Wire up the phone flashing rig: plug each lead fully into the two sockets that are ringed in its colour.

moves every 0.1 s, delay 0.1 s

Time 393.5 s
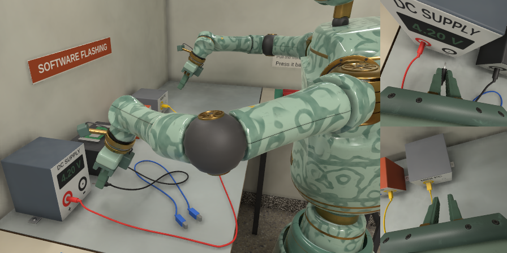C525 R491601566454588512525500597019e586557577 L446618412458590510519498598011e512554350

hold
L499500500
L500499500500500500500
hold
L500499500
L496500501500501500500
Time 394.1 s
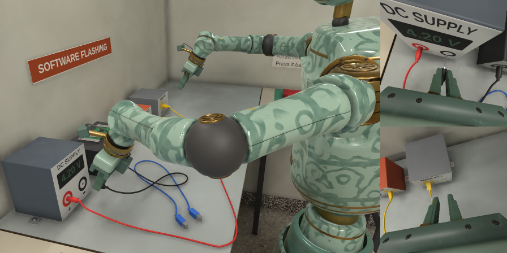C525 R491601566454588512525500597019e586557577 L445619412456589512526500597011e512555349

L493501502
L491501502500501500500
L491500501500501500500
L493500501
L495499501
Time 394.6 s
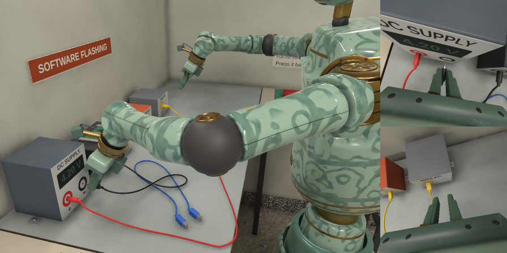C525 R491601566454588512525500597019e586557577 L441620413456589513527500596011e511555352

L496499501
L495499501
L495499501
L493499501500500501500
hold
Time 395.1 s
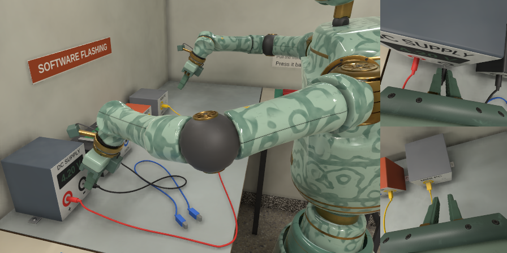C525 R491601566454588512525500597019e586557577 L438620414457589513528500596011e510556354

hold
hold
L496500500
L493500501500500502500
L491500502
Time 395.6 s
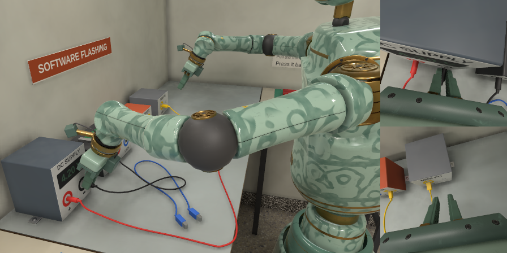C525 R491601566454588512525500597019e586557577 L437620415456589513528500596011e509556355

L490500502
L490500502
L489500502
hold
hold
